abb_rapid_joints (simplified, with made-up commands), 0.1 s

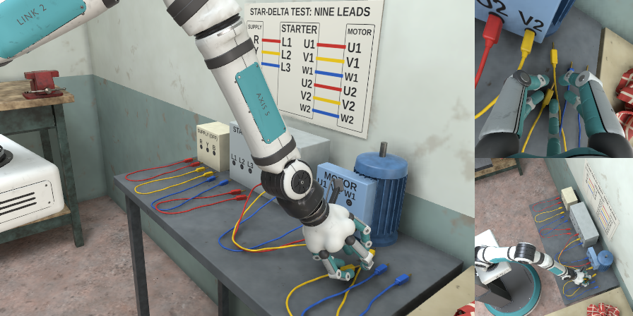R joints 39 51 104 -26 -14 125, 591 -394 28, 54 -30 -79, -67 -72 -19, 38, tips 0 -27 147, 26 -8 147, 16 22 147, -16 22 147, -26 -8 147. Torso joints 718. Base. Camera -56 -674 493, 69 63 -35, 68 -74 0
MoveAbsJ [38.9,51.1,103.6,-26.0,-13.8,125.2], v10, fine, tool0;
g_MoveTo 38.1;
Set_thumb [0.0,-26.9,146.7];
Set_index [25.6,-8.5,146.6];
Set_middle [16.1,21.8,146.7];
Set_ring [-16.1,21.9,146.6];
Set_little [-25.7,-8.2,146.7];
Set_torso [717.9];
Set_base [0.0,0.0,0.0];

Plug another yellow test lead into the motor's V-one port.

MoveAbsJ [38.8,51.6,103.4,-25.3,-14.2,124.5], v30, fine, tool0;
g_MoveTo 29.1;
Set_thumb [0.0,-20.8,144.2];
Set_index [17.5,-6.0,143.2];
Set_middle [11.1,14.7,143.2];
Set_ring [-11.0,14.8,143.2];
Set_little [-17.1,-5.7,143.2];
Set_base [0.2,-0.1,0.0];
